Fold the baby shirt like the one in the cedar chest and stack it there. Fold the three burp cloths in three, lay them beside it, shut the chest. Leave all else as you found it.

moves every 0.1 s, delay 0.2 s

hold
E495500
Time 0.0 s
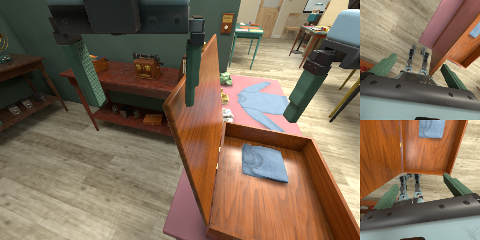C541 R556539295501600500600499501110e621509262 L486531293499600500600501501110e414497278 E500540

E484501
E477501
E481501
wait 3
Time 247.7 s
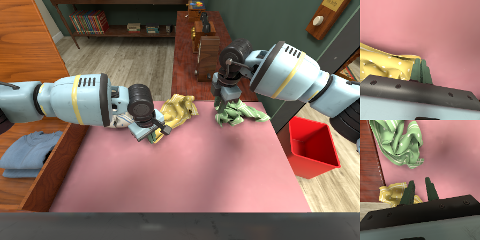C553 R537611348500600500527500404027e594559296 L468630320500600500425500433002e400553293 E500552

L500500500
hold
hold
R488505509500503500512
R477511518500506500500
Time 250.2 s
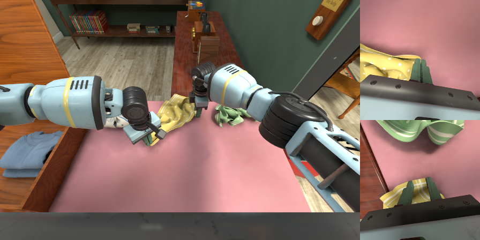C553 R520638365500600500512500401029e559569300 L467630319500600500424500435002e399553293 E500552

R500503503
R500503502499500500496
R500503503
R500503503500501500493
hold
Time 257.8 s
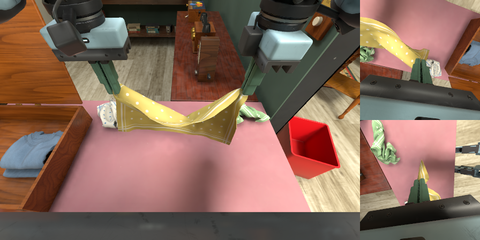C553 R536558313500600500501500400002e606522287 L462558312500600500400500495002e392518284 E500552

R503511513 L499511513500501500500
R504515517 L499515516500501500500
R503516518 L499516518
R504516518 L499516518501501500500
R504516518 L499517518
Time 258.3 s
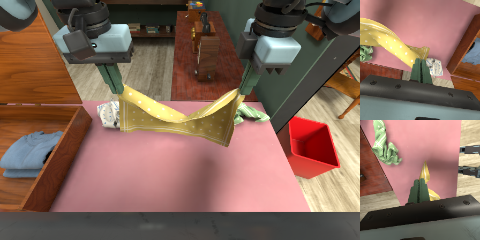C553 R537564319500600500501500400002e606525289 L461564318500600499400500496002e393521286 E500552

R504517518 L499517519500501500500
R504517519 L499517519500501500500
R504516519 L498516519
R504516517 L499516517
R504514516 L499515516500501500500e505504504
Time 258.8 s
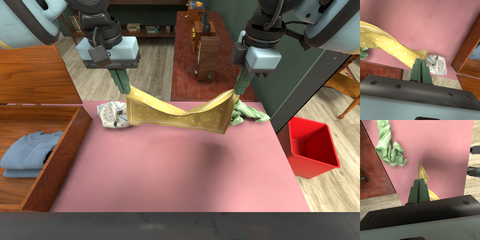C553 R539573329500600500501500400002e605531291 L460573328500600500400500498002e395527289 E500552

R503513514e498504502 L499512514
R502508509 L499506509
L500502503
hold
hold
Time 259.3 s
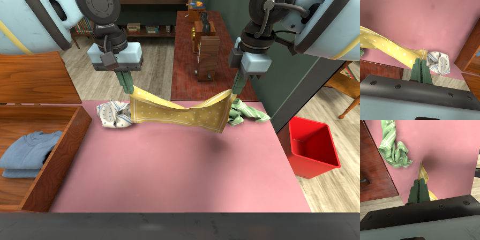C553 R541577335500600500502500400002e604532291 L460577334500600500400500499002e397528290 E500552

hold
hold
hold
hold
hold
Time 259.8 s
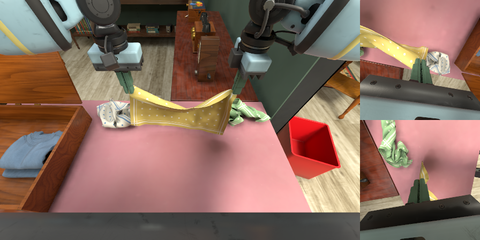C553 R541577335500600500502500400002e604532291 L460577334500600500400500499002e397528290 E500552

hold
hold
hold
hold
hold
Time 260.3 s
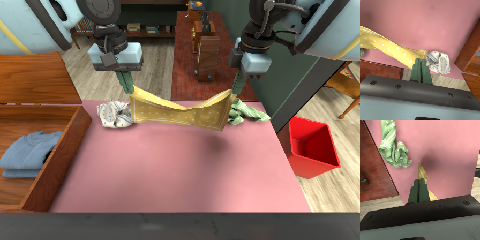C553 R541577335500600500502500400002e604532292 L460577334500600500400500499002e397528290 E500552

hold
hold
hold
hold
hold
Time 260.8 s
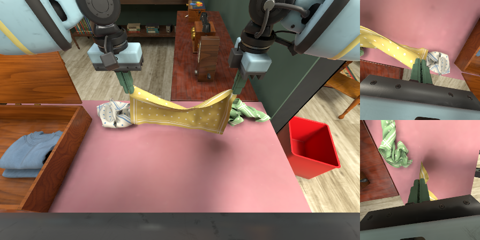C553 R541577335500600500502500400002e604532292 L460577334500600500400500499002e397528290 E500552

hold
hold
hold
hold
hold
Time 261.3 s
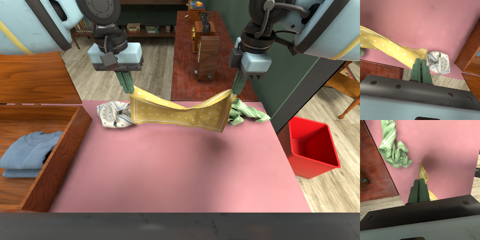C553 R541577335500600500502500400002e604532292 L460577334500600500400500499002e397528290 E500552

hold
hold
hold
hold
hold
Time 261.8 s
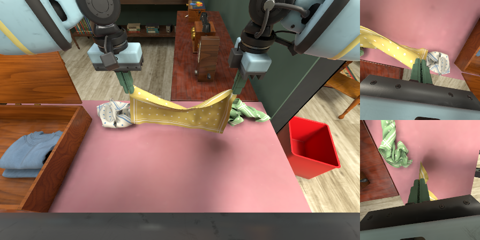C553 R541577335500600500502500400002e604532292 L460577334500600500400500499002e397528290 E500552

hold
hold
R502509499 L499510499
R505519498 L497520497
R506524496 L497525496
R506523495 L497524495
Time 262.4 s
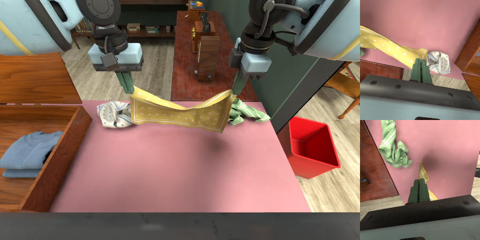C553 R541580335500600500502500400002e605534291 L460580333500600500400500499002e396530290 E500552

R504522493 L497524493
R503522491 L497523491
R501522487 L498523487
R501523484 L499523484e492507496
R500522481 L500523480
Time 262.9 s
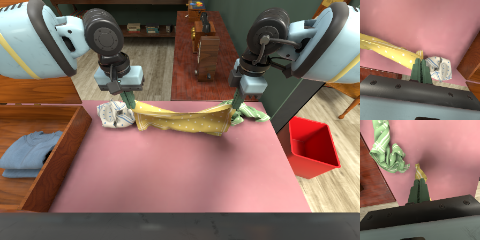C553 R544591331500600500502500400002e608539290 L458592330500600500400500499002e394536289 E500552

R500522478 L501522478
R500522477 L501522476
R500522476e508507494 L501522476
R499522476 L500522476
R499522477 L500522475
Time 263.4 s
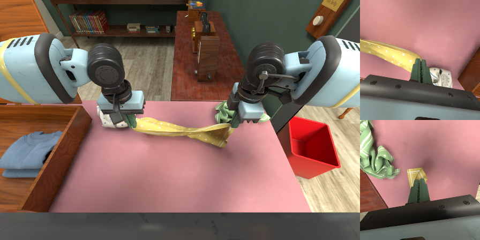C553 R544603321500600500502500400002e613545287 L459604319500600500400500499002e390541287 E500552

R500523477499501500500 L500522476
R501523478 L501522477
R500523478 L500522477e496509497
R500522478 L500521476e498508498
R500521478 L500520476
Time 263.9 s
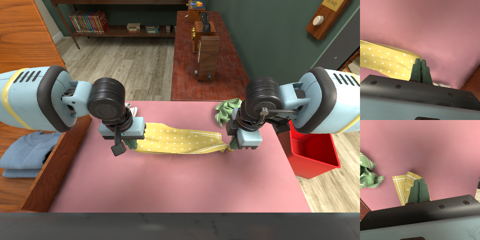C553 R544617307500600500501500400002e616551284 L459617305500600500400500499002e386548285 E500552

R500520478 L500519476
R500518478 L500517476
R500516477 L500516476
R500515477 L500515476
R500514477e503508496 L500514476
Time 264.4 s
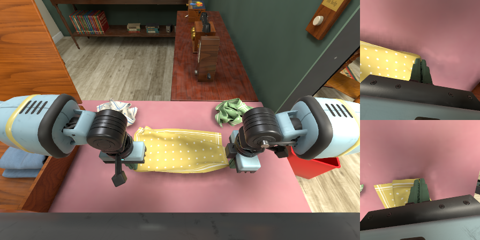C553 R544628295500600500501500400002e618558281 L459628292500600500400500499002e385554284 E500552

R500512477e502506497 L500513476
R501511477e502507497 L500512477
R501510478e501509496 L500510478
R500508480e501508497 L499509480
R500505488 L500505488
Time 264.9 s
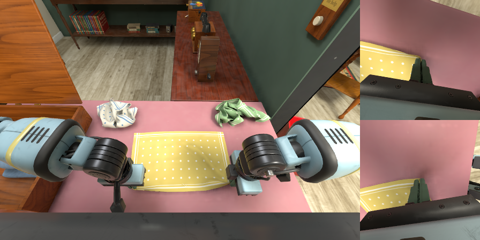C553 R544634284500600500501500400002e619561280 L459634280500600500400500499002e386559283 E500552

hold
L500500500
hold
hold
R500500500
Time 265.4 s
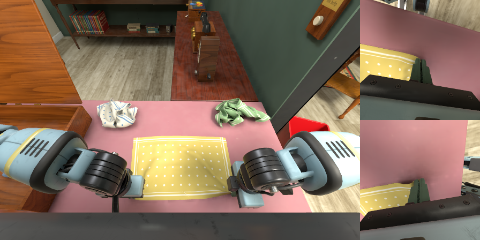C553 R544637278500600500501500400002e619564279 L459637275500600500400500499002e386562282 E500552

R500501500
hold
R500501500500500500511
R500501498
R500501495500500500513
R500500494
R500500494500500500513
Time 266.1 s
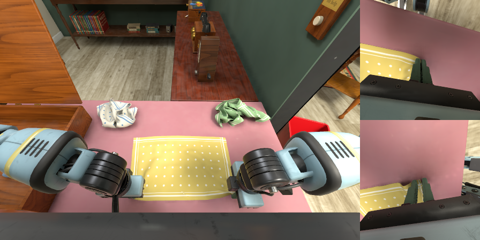C553 R544637278500600500501500400020e619564279 L459637275500600500400500499002e386562282 E500552

R500500495
R500500495
hold
hold
hold
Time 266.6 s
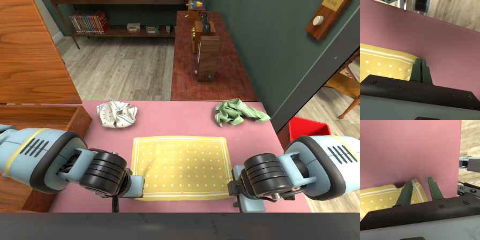C553 R544637275500600500501500400038e619565278 L459637275500600500400500499002e386562282 E500552

hold
R499486500500501500500
R498472501500503500500
R496471504500507500500
R493478506500511500500
R489483511500514500500
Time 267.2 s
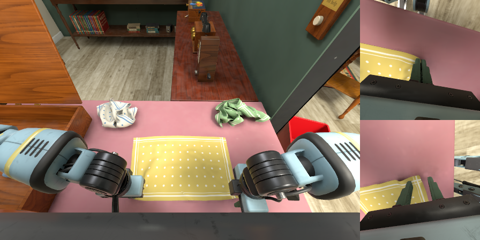C553 R544631275500600500499500400038e620562279 L459637275500600500400500499002e386562282 E500552

R486485515500515500500e487492513
R484488519500515500500e484492515
R481491522500514500500
R480495523499513500500
R481496523500512500500
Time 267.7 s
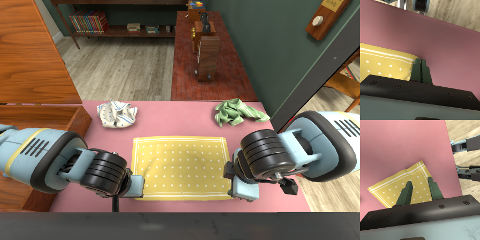C553 R537621283500600500472500404038e612558286 L459637275500600500400500499002e386562282 E500552

R488498514500507500500
hold
hold
hold
hold
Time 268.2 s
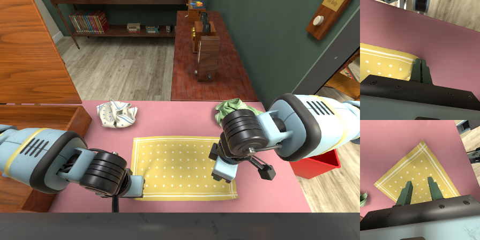C553 R530620290500600500459500409038e607558290 L459637275500600500400500499002e386562282 E500552

L501500500 B500501500
L504500499 B501503500
L506500499 B501506500
L507501499 B501508500
L509501498 B501510500
